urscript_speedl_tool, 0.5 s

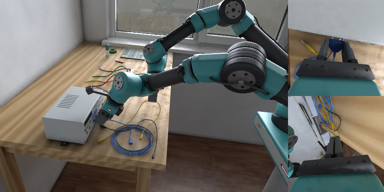R 69 507 827, -7 62 -78, 3 78 62, 2. L -137 535 711, -52 85 5, 11 1 99, 39. Camera 586, 3 51 86, 100 -6 0

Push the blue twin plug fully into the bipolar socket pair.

speedl(in_tool([0.000, 0.001, -0.001, 0.00, 0.00, 0.00]), a=5) # right
rq_move(254) # right
speedl(in_tool([0.008, 0.001, 0.006, 0.00, 0.00, 0.00]), a=5) # left
rq_move(177) # left
